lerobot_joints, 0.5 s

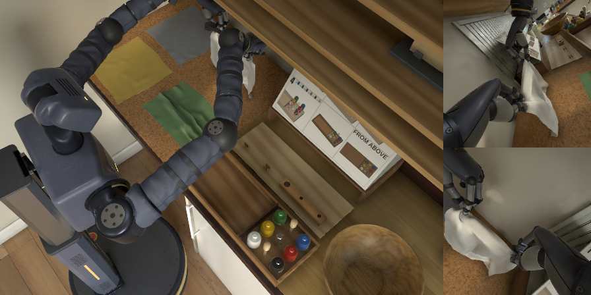R joints 105 -2 -95 53 -103 61 -136, 698 99 216, 10 3 -99, 95 29 10, 0, tips 15 39 125, 24 51 126, 8 50 126, -10 43 56, -22 42 51. L joints 80 38 -49 49 103 -80 -54, 693 280 197, 13 -23 -96, -47 84 -26, 0, tips 19 -52 120, 28 -58 127, 6 -49 123, -10 -43 56, -22 -42 51. Torso joints 700. Base. Camera 67 -691 1332, 27 42 -87, 84 -55 0
{"right_j1.pos": 104.7, "right_j2.pos": -2.2, "right_j3.pos": -95.5, "right_j4.pos": 52.6, "right_j5.pos": -103.2, "right_j6.pos": 61.1, "right_j7.pos": -135.8, "right_grip.pos": 0, "right_thumb_x.pos": 15.1, "right_thumb_y.pos": 39.2, "right_thumb_z.pos": 125.3, "right_index_x.pos": 23.6, "right_index_y.pos": 50.8, "right_index_z.pos": 125.8, "right_middle_x.pos": 8.3, "right_middle_y.pos": 49.6, "right_middle_z.pos": 126.2, "right_ring_x.pos": -10.5, "right_ring_y.pos": 42.9, "right_ring_z.pos": 55.8, "right_little_x.pos": -22.0, "right_little_y.pos": 42.1, "right_little_z.pos": 51.1, "left_j1.pos": 80.5, "left_j2.pos": 38.2, "left_j3.pos": -48.8, "left_j4.pos": 49.5, "left_j5.pos": 102.9, "left_j6.pos": -79.8, "left_j7.pos": -53.9, "left_grip.pos": 0, "left_thumb_x.pos": 19.1, "left_thumb_y.pos": -51.8, "left_thumb_z.pos": 120.2, "left_index_x.pos": 28.4, "left_index_y.pos": -58.1, "left_index_z.pos": 126.5, "left_middle_x.pos": 6.0, "left_middle_y.pos": -48.7, "left_middle_z.pos": 123.0, "left_ring_x.pos": -9.8, "left_ring_y.pos": -42.7, "left_ring_z.pos": 56.0, "left_little_x.pos": -22.2, "left_little_y.pos": -41.7, "left_little_z.pos": 50.5, "t1.pos": 699.5, "forward.pos": 0.0, "left.pos": 0.0, "turn_left.pos": 0.0}

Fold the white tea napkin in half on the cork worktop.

{"right_j1.pos": 104.3, "right_j2.pos": 2.5, "right_j3.pos": -97.9, "right_j4.pos": 65.2, "right_j5.pos": -107.5, "right_j6.pos": 60.7, "right_j7.pos": -126.2, "right_grip.pos": 0, "right_thumb_x.pos": 17.8, "right_thumb_y.pos": 63.5, "right_thumb_z.pos": 115.5, "right_index_x.pos": 20.0, "right_index_y.pos": 37.8, "right_index_z.pos": 120.3, "right_middle_x.pos": 5.5, "right_middle_y.pos": 38.9, "right_middle_z.pos": 119.9, "right_ring_x.pos": -10.6, "right_ring_y.pos": 42.6, "right_ring_z.pos": 55.8, "right_little_x.pos": -21.4, "right_little_y.pos": 41.5, "right_little_z.pos": 51.3, "left_j1.pos": 74.0, "left_j2.pos": 44.9, "left_j3.pos": -49.5, "left_j4.pos": 62.3, "left_j5.pos": 105.4, "left_j6.pos": -75.0, "left_j7.pos": -50.2, "left_grip.pos": 0, "left_thumb_x.pos": 19.2, "left_thumb_y.pos": -73.3, "left_thumb_z.pos": 107.3, "left_index_x.pos": 20.0, "left_index_y.pos": -37.7, "left_index_z.pos": 117.8, "left_middle_x.pos": 4.8, "left_middle_y.pos": -38.3, "left_middle_z.pos": 116.7, "left_ring_x.pos": -10.0, "left_ring_y.pos": -42.0, "left_ring_z.pos": 56.4, "left_little_x.pos": -22.0, "left_little_y.pos": -41.7, "left_little_z.pos": 50.4, "t1.pos": 699.9, "forward.pos": 0.1, "left.pos": 0.0, "turn_left.pos": 0.0}
